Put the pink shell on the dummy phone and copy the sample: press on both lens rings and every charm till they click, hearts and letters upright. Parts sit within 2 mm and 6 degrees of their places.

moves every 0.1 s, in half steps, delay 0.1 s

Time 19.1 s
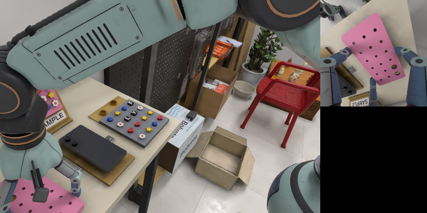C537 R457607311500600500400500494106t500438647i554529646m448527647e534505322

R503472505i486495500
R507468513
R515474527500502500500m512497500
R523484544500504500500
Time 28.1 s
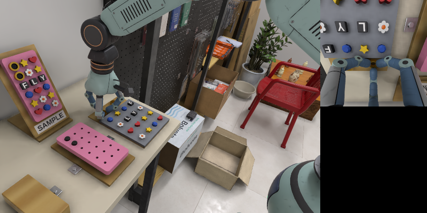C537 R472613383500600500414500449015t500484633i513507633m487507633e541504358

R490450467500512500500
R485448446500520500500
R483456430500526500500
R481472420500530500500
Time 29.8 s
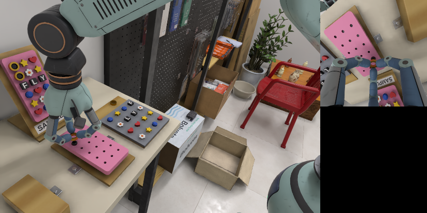C537 R463600343500600500400500498015t500484633i513507633m487507633e539498338

R500516500
R500518500
R500514500
R500512502
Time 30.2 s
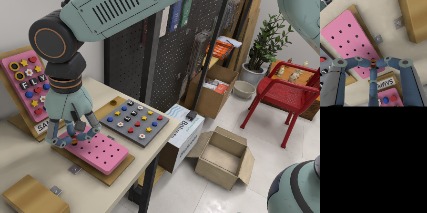C537 R463603343500600500400500498015t500484633i513507633m487507633e538499338

R500512502
hold
hold
hold
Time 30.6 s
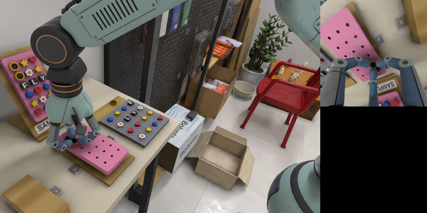C537 R463605343500600500400500498015t500484633i513507633m487507633e538500338

R500510500t500511492i484492486m516491487
R500520500t500513492i482491485m518491486
R500530500t500513492
R500538500t500513492i482490486m518490486
R500540500
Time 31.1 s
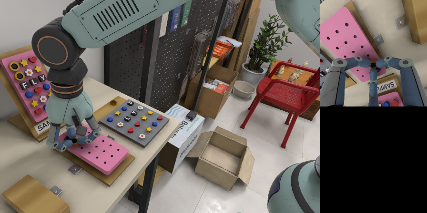C537 R463606343500600500400500498015t500484632i513507632m486507632e538500338

R500544500
hold
hold
R500520500t500510495i486492492m514493492
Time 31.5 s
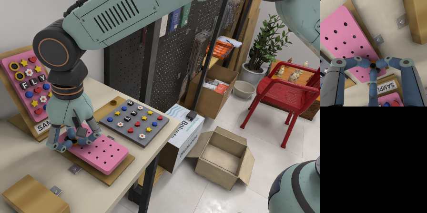C537 R463606343499600500400499498016t500483631i513507631m486507630e537501338

R500502500t500504499i495497498m505497498
R500498500t500499500i501500500m499500500
R502496500t500497499i503502499m497502499
R500488500t500494499i505503499m495503499
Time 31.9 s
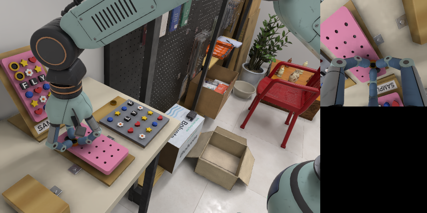C537 R463606343500600500400500498016t500483632i513507631m486507631e538500338

R500480502t500495501i507504501m494504501
R504478518500496500500t500496501i505504502
R511482537500490500500t500498501m497503502
R516490560500484500500
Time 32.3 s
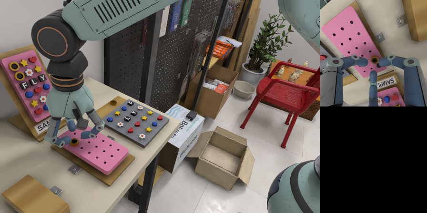C537 R463602346500600500400500496029t500477632i520511632m480511631e539498339

R520498577500478500500
R523500589500476500500i501500500
R524500593500474500500
R526500593500474500500
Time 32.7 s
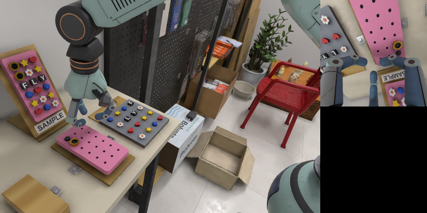C537 R468601363500600500402500480032t500476632i520512632m480512632e542497346

R526502593500474502500
R525510595500474502500
R524520593500474500500
R522530583502478500500
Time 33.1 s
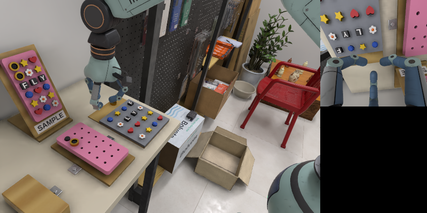C537 R474603386500600499409500459032t500476632i521512632m479512632e545499359

R518532568502482500500
R513530546502486500500
R509524529500492500500
R505514513500496500500
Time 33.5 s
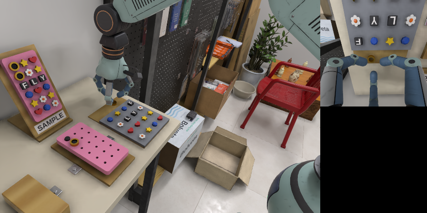C537 R477609397500600500414500449032t500476632i521512632m479512632e545504365

hold
hold
hold
hold
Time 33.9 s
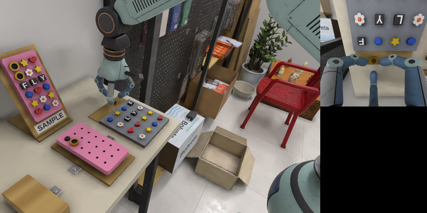C537 R477610397500600500414500449032t500476632i521512632m479512632e545504365

R501510498t500505500i496498500m504498500
R503518495
R503518495i496498500m504498500
R500512498t500503500i496498500m504497500
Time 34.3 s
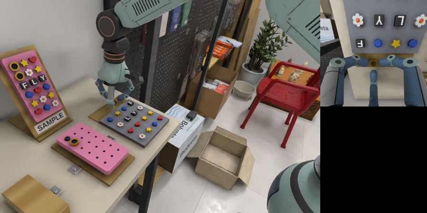C537 R478612397500600500414500449025t500480632i518510632m482511632e544505365

R500508500t500503500i496498500m504497500
Ri496498500m504497500
Rt500503500i496498500m504498500
Rt500504500i496498500m502499500
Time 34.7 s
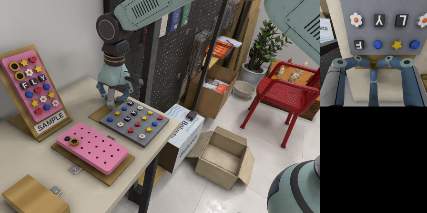C537 R478614397500600500414500449016t500483632i514508632m486508633e544505365

Rt500500499i499499499m502499499
Rt500502498i495497496m505497496
hold
R500500500t500504498i494497497m506497497
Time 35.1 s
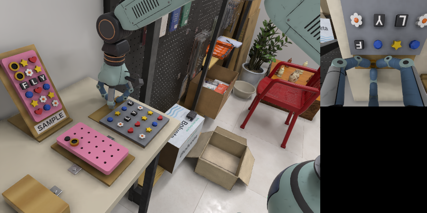C537 R478614397500600500414500449015t500483632i513507632m487507632e544505365

R500490500t500505498m507497496
R499480496i493496496m508496496
R492464483t500506497i492496495m508495495
R486452466
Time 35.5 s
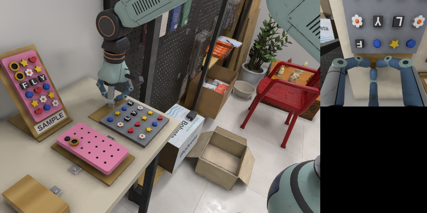C537 R477611396500600500414500449015t500483633i513507633m487507633e544504365

R477448446
R470454427i492495494m509495493
R466468418
R467484413
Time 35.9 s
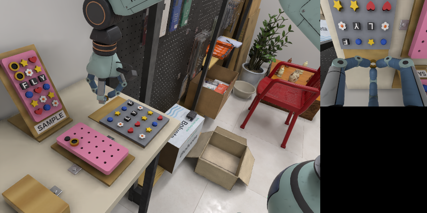C537 R472600383500600500414500449015t500483633i512508633m487507633e545498358

R465496414
R465500414
R465500412
R465500414
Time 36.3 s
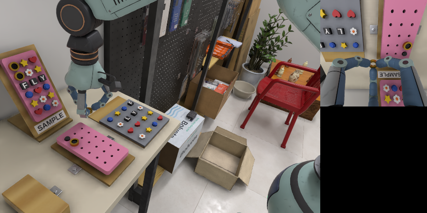C537 R465599364500600500414500449015t500483633i513507633m487507633e541498349

R470502425
R475502436
R483504455
R490506474
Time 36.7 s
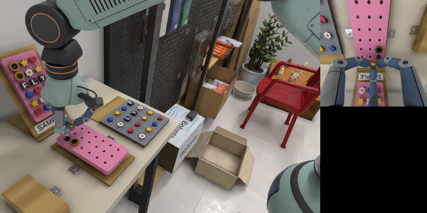C537 R458600348500600500414500449015t500483633i513507633m487507633e537502340

R495504489
R497502497
hold
R500500500
hold
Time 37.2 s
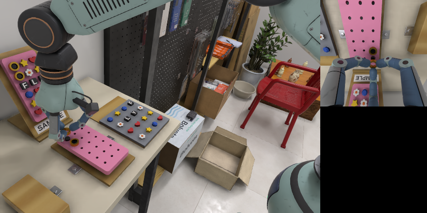C537 R458600346500600500414500449015t500483633i513507633m487507633e536502339

hold
R500508500
R500518500t500506496i493495495m509496494
R502520500
R500516500
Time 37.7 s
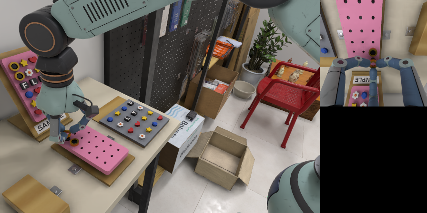C537 R458603346500600500414500449015t500483633i513507633m487507633e536504339

R500512500
R500510500
R500506500
hold
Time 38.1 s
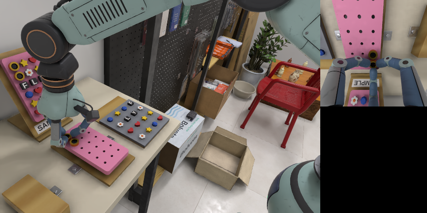C537 R458605346500600500414500449015t500483633i513507633m487507633e535504339

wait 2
R500510500t500509494i489493492m512494491
R500520500t500510493i488493491m514493490
R500528500t500511493i487492490
R500536500t500512493i485491489m516492488
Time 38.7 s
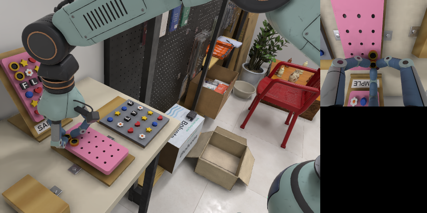C537 R458606346499600500414499449015t500483632i513507632m487507632e535505339

R500540498t500513493i483490487m518490487
R500542498t500513493i482490487m518490487
R500542498
hold
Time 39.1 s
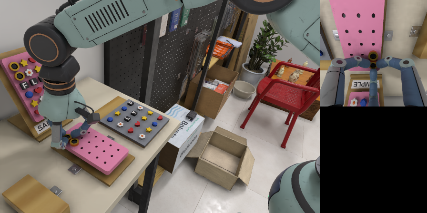C537 R458606346499600500414499449016t500483631i513508631m486507631e535506339

hold
R500520500t500507497i491494495m510495495
R500502500t500500501i500499500m501500500
R500498500t500499500i501500500m500501500
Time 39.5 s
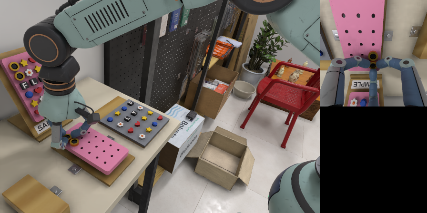C537 R458606346499600500414500449016t500483631i513508631m486507631e535505339

R500496500
R500488500t500499499
R502480501t500500501i502502500m498501500
R516478508t500499501i503502501m497501501
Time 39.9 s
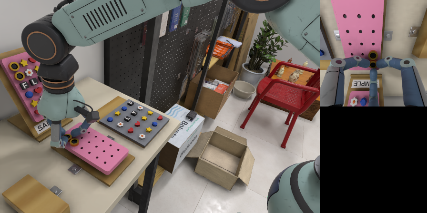C537 R458605346500600500414500449017t500482631i513508631m486508631e535505339

R534480521m498502501
R555488534t500499501i502501501m498501501
R572496543m499501501
R584498550i501500501
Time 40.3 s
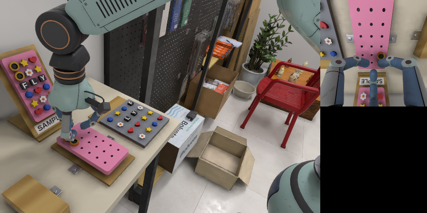C537 R467601352500600500414500449022t500481632i516510632m484509632e543494343

R586498552
R586500552
R586500552
R589500553
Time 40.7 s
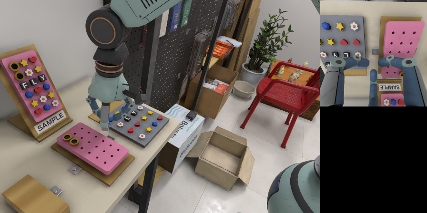C537 R485601363499600500414499449023t500481632i517510633m483509633e553484349

R589502553
R587506553
R584512552
R574524544
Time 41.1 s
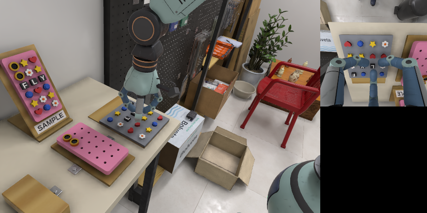C537 R502602373499600499414499449023t500481632i517510633m483509633e561479353

R564532536
R545530526
R527524518
R512514507502500500500
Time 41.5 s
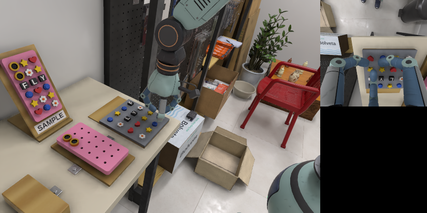C537 R515607381500600499414499448023t500481632i517510633m483509633e565477358

hold
R500500500
hold
hold
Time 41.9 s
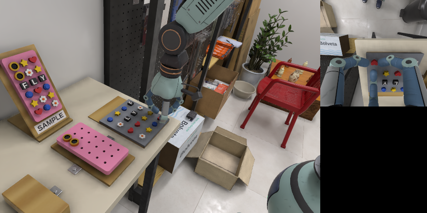C537 R517609382500600500414500448023t500481632i517510633m483509633e564478358

hold
R498510499t500505500i496498500m504498500
R497520497
R497516497i495497500m504498500
Rt500504500i495497500m504497500
